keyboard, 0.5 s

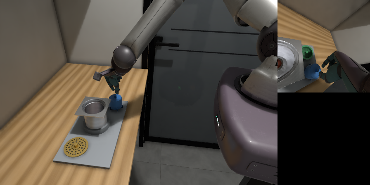R -96 457 648, 13 98 12, -63 -1 78, 6, tips 15 32 124, 16 62 126, 6 44 74, -10 40 66, -21 39 59. Camera 568, 1 59 81, 100 -2 0

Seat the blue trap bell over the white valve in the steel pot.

> a1 f20 z4 thumb 0 -3 0 index -1 4 0
